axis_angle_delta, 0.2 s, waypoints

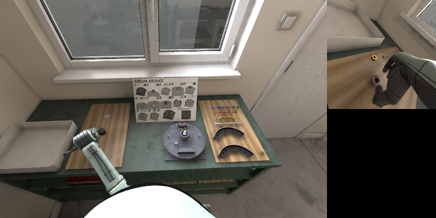R 602 282 35, 0 0 -100, 96 27 0, 31, tips 22 22 130, 22 91 132, 8 53 90, -13 48 79. Base. Head -14 48. Camera 106 -20 804, 65 -16 -74, -25 -97 0

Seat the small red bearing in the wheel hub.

position: 0.0 0.4 -1.4; rotation: 0.32 -0.95 0.06 0.1; gripper: 2.7; thumb: 0.0 0.2 -0.1; index: 0.0 -0.2 -0.1; middle: 0.0 0.0 0.0; ring: 0.0 0.1 0.0
base: 0.0 0.0 0.0
